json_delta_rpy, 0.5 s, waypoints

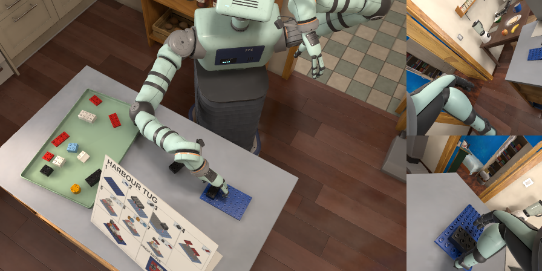R 643 -160 43, -1 0 -100, 61 79 -1, 73, tips 13 -3 104, 17 82 105, 3 82 105. L 382 159 334, 0 0 -100, -91 -42 0, 81, tips 13 10 103, 18 -89 104, 3 -90 105. Base. Camera 1121 -257 1199, -51 6 -86, 11 99 0

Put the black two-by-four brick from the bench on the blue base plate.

{"right": {"position": {"x": -23.0, "y": -24.3, "z": 21.7}, "rotation": {"roll": 0.0, "pitch": -0.1, "yaw": -14.9}, "grip": 0.92, "thumb": {"thumb_x": 0.0, "thumb_y": -0.2, "thumb_z": -0.1}, "index": {"index_x": -0.1, "index_y": 0.7, "index_z": 0.0}, "middle": {"middle_x": 1.0, "middle_y": 0.5, "middle_z": -0.1}}, "left": {"position": {"x": 0.1, "y": -0.1, "z": -0.3}, "thumb": {"thumb_x": -0.1, "thumb_y": 0.0, "thumb_z": 0.0}}}
